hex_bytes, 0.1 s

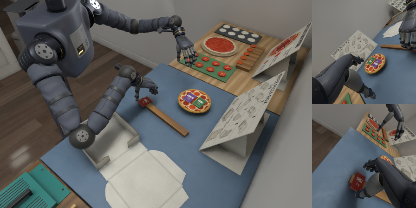R -37 758 796, 0 100 0, 74 0 67, 80, tips 15 -1 125, 21 94 126, 4 94 126, -13 95 122, -28 95 107. L 169 669 966, 13 93 -34, -35 36 87, 96, tips 15 12 123, 21 -105 124, 4 -107 125, -13 -107 122, -28 -104 102. Base. Camera 821, 2 72 69, 100 -3 0

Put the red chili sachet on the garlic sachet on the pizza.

8008008007FC7FD80F2C3800800800800800800800800800800800800800800800800800800800800800000800800800800800800800800800800800800800800800800800800
